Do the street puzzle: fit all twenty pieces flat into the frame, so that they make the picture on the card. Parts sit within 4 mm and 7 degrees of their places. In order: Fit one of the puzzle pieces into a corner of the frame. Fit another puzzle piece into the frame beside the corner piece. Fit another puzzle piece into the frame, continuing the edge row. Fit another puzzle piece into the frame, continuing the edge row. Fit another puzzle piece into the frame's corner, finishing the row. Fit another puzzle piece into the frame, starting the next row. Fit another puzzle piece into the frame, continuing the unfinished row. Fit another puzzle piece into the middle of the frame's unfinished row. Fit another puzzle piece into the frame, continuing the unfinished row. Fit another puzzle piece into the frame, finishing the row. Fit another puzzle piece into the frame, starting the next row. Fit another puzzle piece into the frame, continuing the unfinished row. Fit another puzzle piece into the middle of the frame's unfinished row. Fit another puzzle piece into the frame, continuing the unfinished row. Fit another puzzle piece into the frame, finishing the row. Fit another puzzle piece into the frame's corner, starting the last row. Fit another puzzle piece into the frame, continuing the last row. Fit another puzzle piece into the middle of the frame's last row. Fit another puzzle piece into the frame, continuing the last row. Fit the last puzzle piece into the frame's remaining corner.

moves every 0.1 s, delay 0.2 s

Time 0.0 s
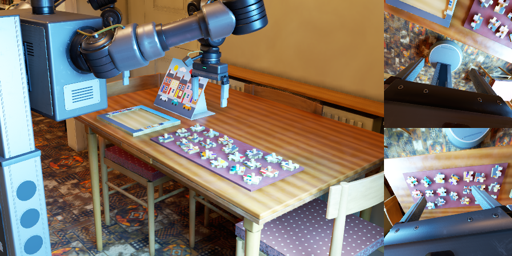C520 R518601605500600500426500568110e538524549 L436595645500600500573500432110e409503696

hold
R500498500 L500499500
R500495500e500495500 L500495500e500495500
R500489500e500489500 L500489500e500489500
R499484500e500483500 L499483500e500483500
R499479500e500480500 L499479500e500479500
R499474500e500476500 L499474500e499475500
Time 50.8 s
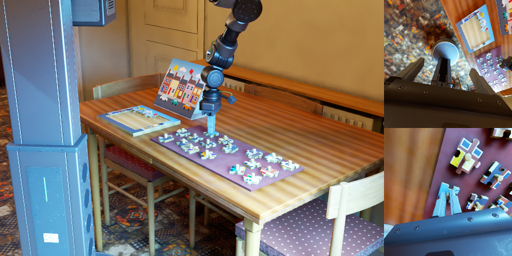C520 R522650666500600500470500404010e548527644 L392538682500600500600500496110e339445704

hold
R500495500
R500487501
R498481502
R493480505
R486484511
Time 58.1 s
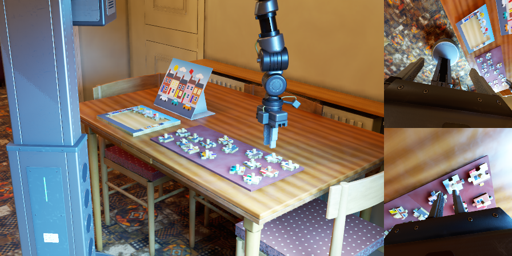C520 R571642611500600500547500412022e556510618 L392538682500600500600500496110e339445704

R502519498
R499520500
R499515500
hold
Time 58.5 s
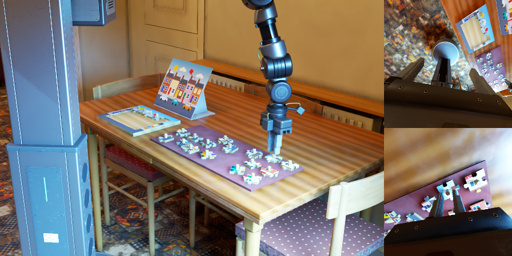C520 R573647609500600501549501413022e554517619 L392538682500600500600500496110e339445704

hold
hold
hold
R500500500500500500478
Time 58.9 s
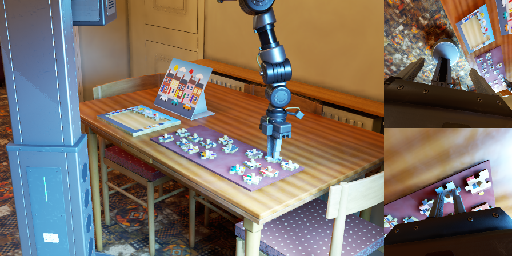C520 R573650609500600501549501413022e553521620 L392538682500600500600500496110e339445704

hold
hold
hold
R500499500
R500493500
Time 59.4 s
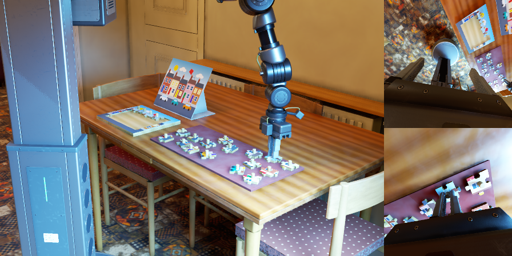C520 R573650609500600501549501413010e553521620 L392538682500600500600500496110e339445704

R500484500
R498480504500501499500
R494481510500503500500
R488486522500508500500
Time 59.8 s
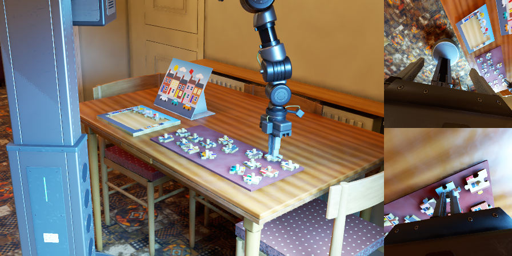C520 R573647609500600501549500413010e554518619 L393538682500600500600500496110e339445704

R482491532500512500500
R474495546500516500500
R468496556499520501500
R463497562499523501500
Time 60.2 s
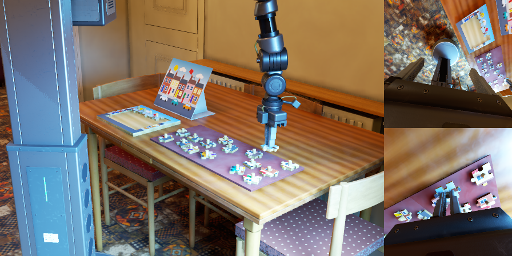C520 R569642616501600501540500408010e556510618 L392538682500600500600500496110e339445704

R459497565500524500500
R455498564500524500500
R454498562500524500500
R452499559500525500500
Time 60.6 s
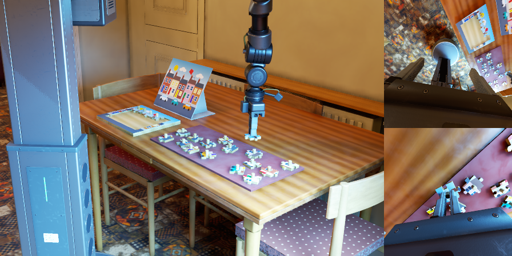C520 R556640640500600500512500401010e556510623 L392538682500600500600500496110e339445704

R450499556500525500500
R446500553500525500500
R443500551500525500500e483525542
R441501547500525500500e480523545
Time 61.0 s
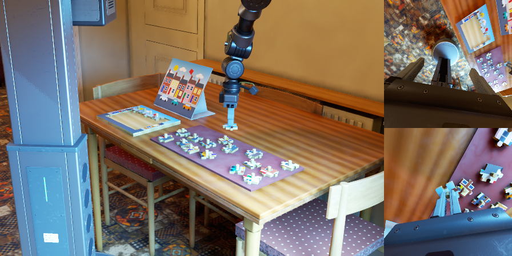C520 R538640663500600500479500402010e553517633 L392538682500600500600500496110e339445704

R437501546500525500500
R435502541500525500500
R434503539500525500500
R433503537500524500500
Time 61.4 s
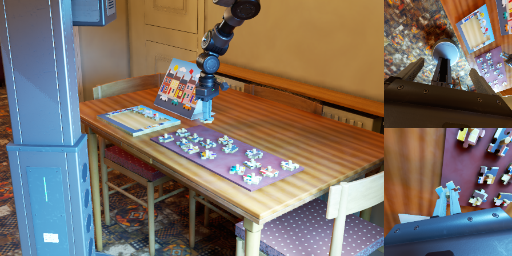C520 R515640682500600500448501414010e546526650 L392538682500600500600500496110e339445704

R435502534500523500500
R441502529500520500500
R451502523500517500500e464516531
R466503515500512500500
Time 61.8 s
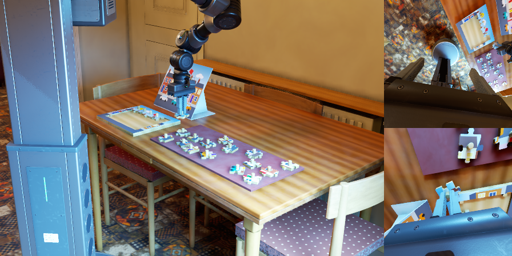C520 R490641697500600500424501435010e532537667 L392538682500600500600500496110e339445704

R477503510500508500500
R488506505500505500500
R495509502
R500511500
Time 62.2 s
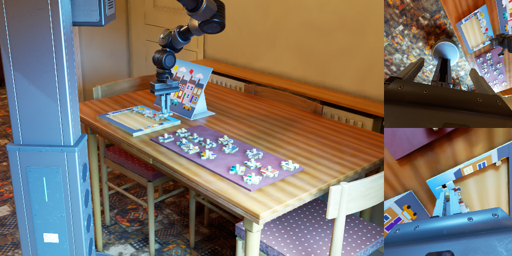C520 R475642704501600500413500450010e520542676 L392538682500600500600500496110e339445704

R500510500
hold
R500502499
hold
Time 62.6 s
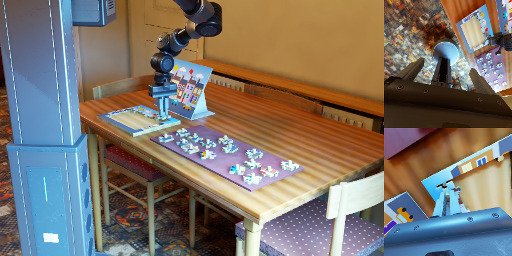C520 R474646705501600500412501452010e518545676 L392538682500600500600500496110e339445704

hold
R500500500
hold
R500501500500501500500
R500502500
R500504500
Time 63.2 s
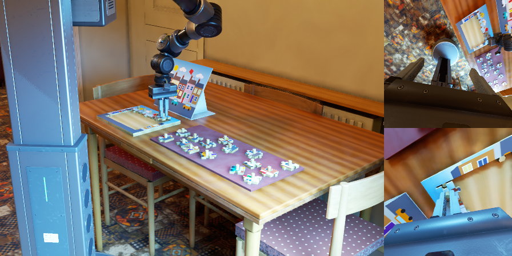C520 R474647705501600500412501452010e518545676 L392538682500600500600500496110e339445704

R500505500
R500506500
R500505500
R500505499
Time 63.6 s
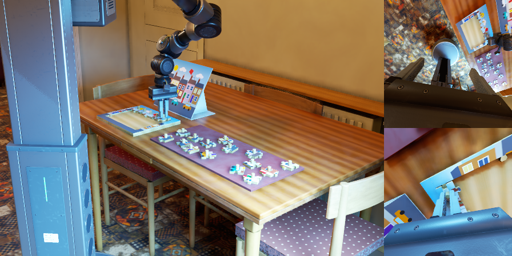C520 R474648705501600500412501453010e517546676 L392538682500600500600500496110e339445704

R500505499
hold
hold
hold
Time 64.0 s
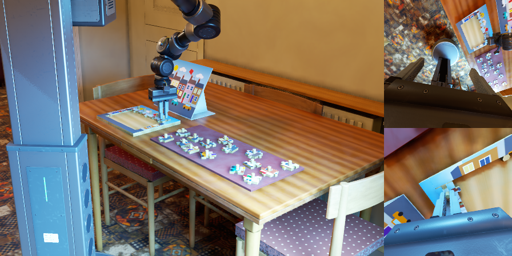C520 R474649705501600500412501453010e517547676 L392538682500600500600500496110e339445704

R500500500
hold
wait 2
R500500500500500500512
hold
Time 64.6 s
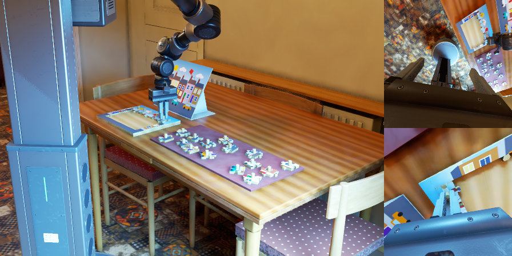C520 R474649705500600500412500453010e517547676 L392538682500600500600500496110e339445704

hold
hold
hold
R500502499
R500503499
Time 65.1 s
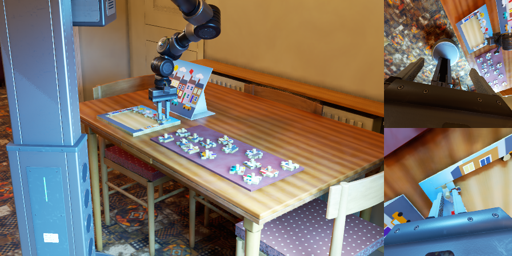C520 R474649705500600500412500453022e517547676 L392538682500600500600500496110e339445704

R500504499
R500504499
hold
hold
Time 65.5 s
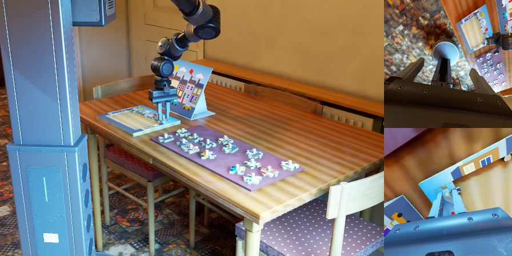C520 R474650705500600500412501453022e517547676 L392537682500600500600500496110e339445704

R500502499
R500493499
R500484499
R501478496
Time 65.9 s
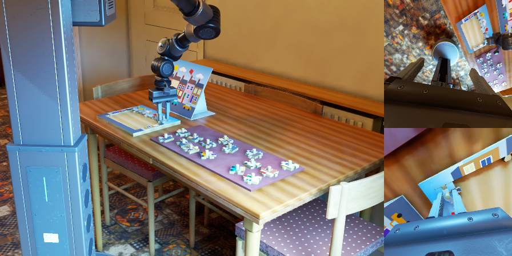C520 R474650705500600500412500453022e517547676 L392538682500600500600500496110e339445704

R504479489
R507484479
R511490470
R515494457
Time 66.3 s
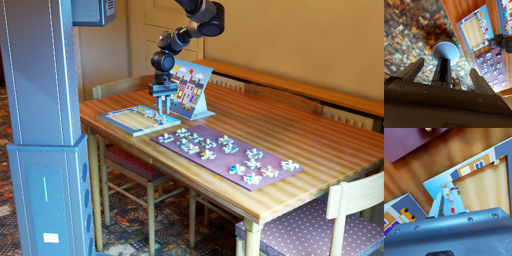C520 R475643702500600500412500453022e520544675 L392538682500600500600500496110e339445704

R519496449
R522497442e531491464
R522498440e530489462
R522500438e529489458
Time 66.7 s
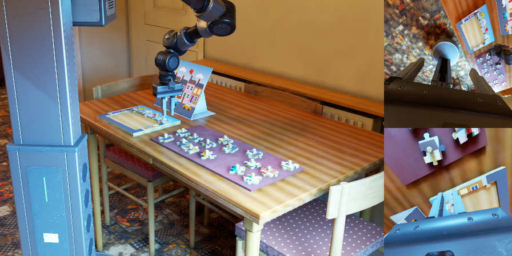C520 R481640685501600500412501453022e530542665 L392538682500600500600500496110e339445704

R522501438e527489455
R522503440e525487456
R521503444
R518503451
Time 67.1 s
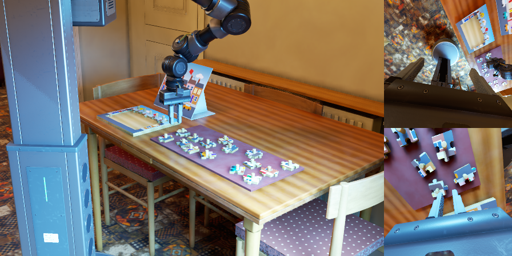C520 R489640661501600500412501453022e540538650 L392538682500600500600500496110e339445704

R514503460
R509504473
R506506483
R503512492
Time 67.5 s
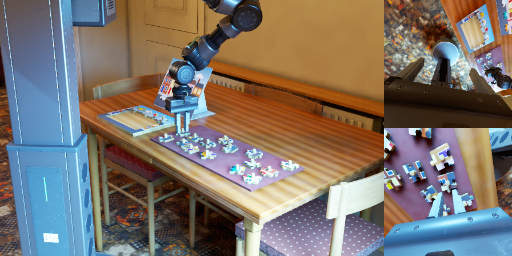C520 R496642643501600500412501453022e547533635 L392537682500600500600500496110e339445704

R501518497
R499520500
R499516500
R500509500
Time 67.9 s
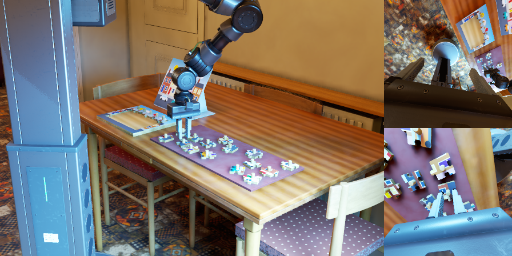C520 R497647640500600500412500453022e547534632 L392538682500600500600500496110e339445704

R500504500
hold
hold
hold
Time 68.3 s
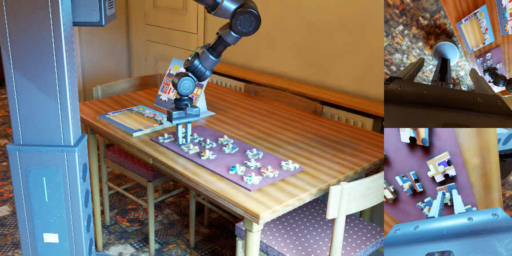C520 R497650640500600500412500453022e546537632 L392538682500600500600500496110e339445704

R500499500500500500478
hold
hold
hold
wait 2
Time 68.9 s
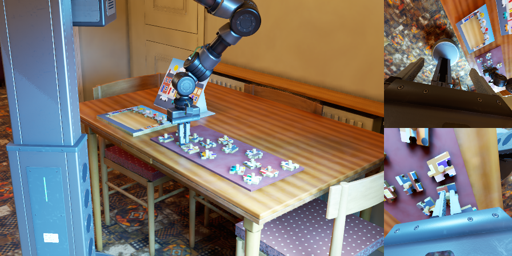C520 R497650640500600500412500453010e546537632 L392538682500600500600500496110e339445704

R500495500
R500487500
R499481502500498500500
R496481506500494500500
R491485512500487500500
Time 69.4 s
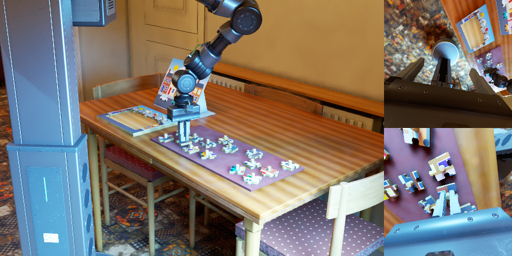C520 R497647640500600500412500453010e547536632 L392538682500600500600500496110e339445704

R485490520500479500500
R479494530500469500500e488510531
R473496539499460500500
R469497545499453500500
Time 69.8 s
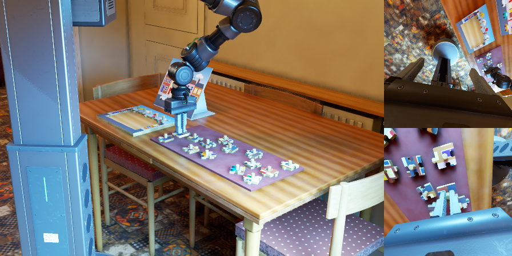C520 R493642646500600501423500436010e547534635 L392538682500600500600500496110e339445704

R467497548500449499500
R467497548500448499500
R466498549500448499500e465509552
R466498550500448500500e463503552
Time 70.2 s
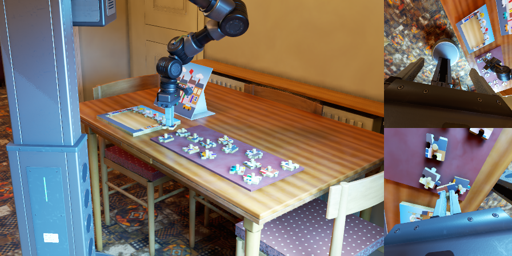C520 R481640663500600500477500403010e538540652 L392538682500600500600500496110e339445704

R466499550500448500500
R466499550500448500500
R465500549500447500500
R466500548500448500500
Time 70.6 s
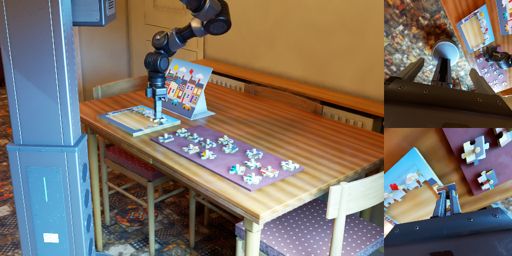C520 R468640683500600500545500411010e525542671 L392538682500600500600500496110e339445704

R465501549500447500500
R466501549500448500500e454489536
R466502549501448500500e453487534
R466501549501448501500
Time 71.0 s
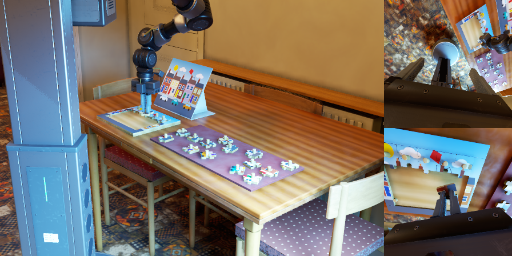C520 R455640702500600499592499461010e509541687 L392538682500600500600500496110e339445704

R468502547500449500500
R471501543500454500500
R475502536501461500500
R482502526501471500500
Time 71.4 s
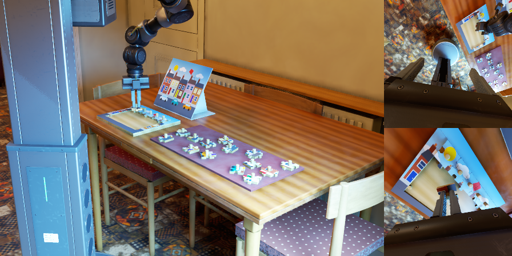C520 R443641720500600499596500529010e490536699 L392538682500600500600500496110e339445704

R488503517501480500500
R493505510500489500500
R498509504
R500512501
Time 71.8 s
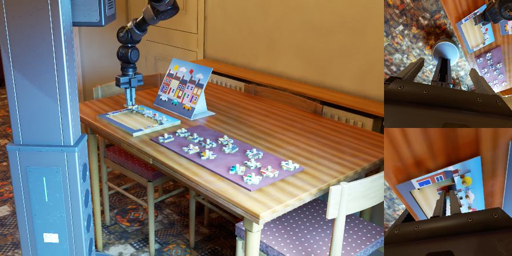C520 R436642730501600500579499561010e476534704 L392538682500600500600500496110e339445704

R500511500
R499508499
hold
hold
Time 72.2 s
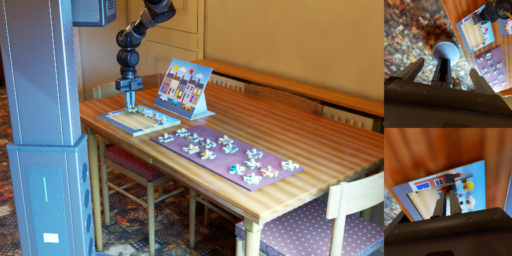C520 R436646731500600500578500563010e472536703 L392538682500600500600500496110e339445704

hold
R501500500
R501502501
R501505501
R500506500
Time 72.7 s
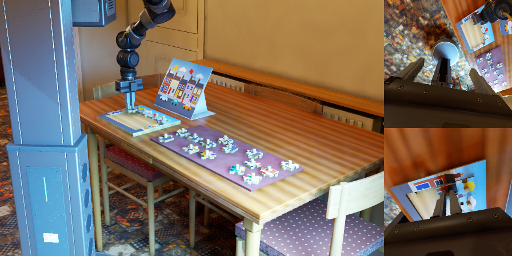C520 R436647731501600500578500562010e472537703 L392538682500600500600500496110e339445704

R500506500
R500505500
R500505500
hold
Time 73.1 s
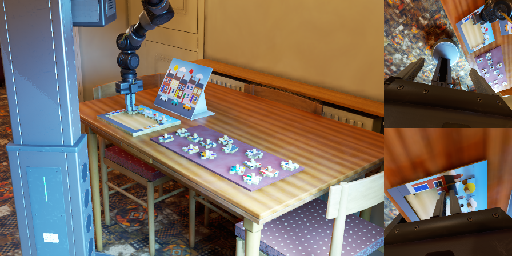C520 R436649731500600500578500562010e471538702 L392538682500600500600500496110e339445704

hold
hold
R500500500
hold
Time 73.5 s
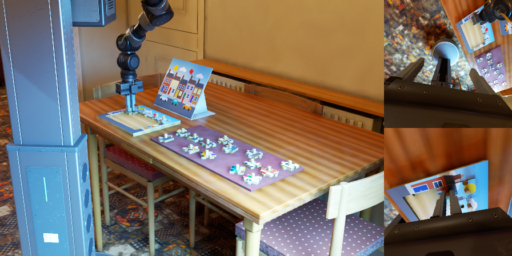C520 R436650731500600500578500562010e470539702 L392537682500600500600500496110e339445704

hold
hold
R500500500500500500512
hold
hold
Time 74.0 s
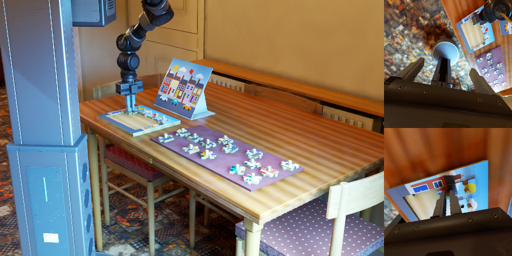C520 R436650731500600500578500562010e470539702 L392538682500600500600500496110e339445704

hold
R500499500
R500493500
R500485499
R503480496501502500500
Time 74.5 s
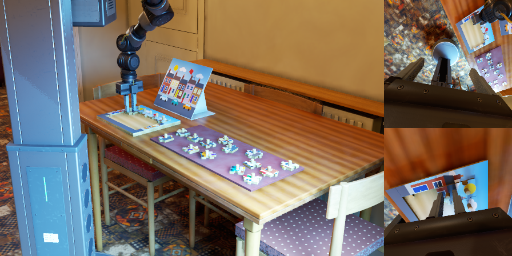C520 R436650731500600500578500562022e470539702 L392538682500600500600500496110e339445704

R508482492500505500500
R516486484500509500500
R523491476500513500500
R534494465500519500500
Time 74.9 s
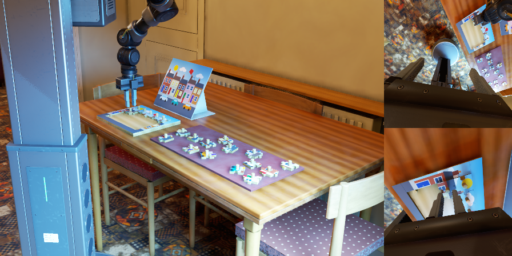C520 R437643730501600500580499560022e476534703 L392538682500600500600500496110e339445704

R540496458500523501500
R546497453499526501500
R547497451499527500500
R548499450500527500500
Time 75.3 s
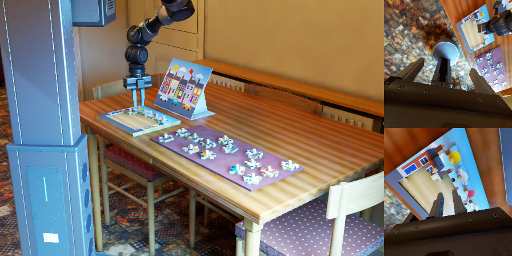C520 R449641717500600501592499540022e494534699 L392538682500600500600500496110e339445704

R547500449500527500500
R548501449500528500500e550498460
R548501450499528500500
R547503452499527500500
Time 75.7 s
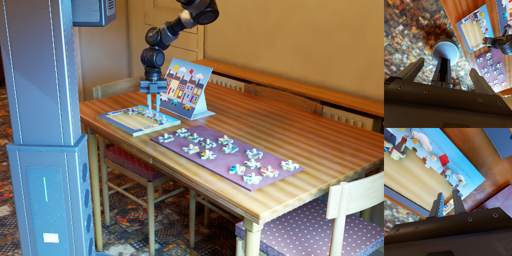C520 R467640698500600501600500505022e516535685 L392538682500600500600500496110e339446704

R544504454500525500500
R539503459500522500500
R532503467500518500500
R522503477500513500500
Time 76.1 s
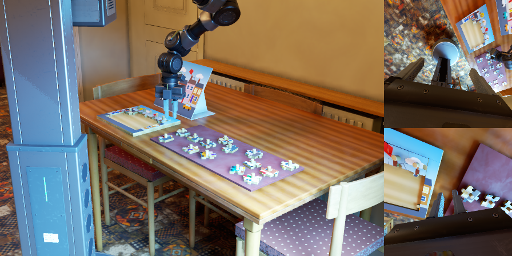C520 R485641679500600500595500469022e533533668 L392538682500600500600500496110e339445704

R513505485500508500500
R506511493500504500500
R503518498
R500520500
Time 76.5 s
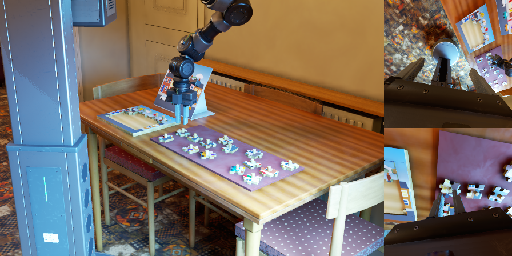C520 R495642669500600500587500451022e541531656 L392537682500600500600500496110e339445704

R500517500
R500510500
hold
hold
